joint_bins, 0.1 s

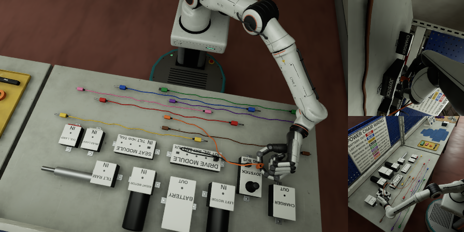R joints -46 65 54 -107 80 20, 772 363 920, 38 -84 -39, 92 39 6, 0, tips 23 52 154, 25 82 157, 9 64 89, -14 60 79, -31 59 73. Torso joints 505. Base. Camera 968 47 1790, -37 -6 -93, -18 98 1

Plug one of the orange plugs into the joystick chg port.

128 128 130 124 129 134 0 128 128 128 128 128 128 128 128 128 128 128 128 128 128 128 128 128 128 128
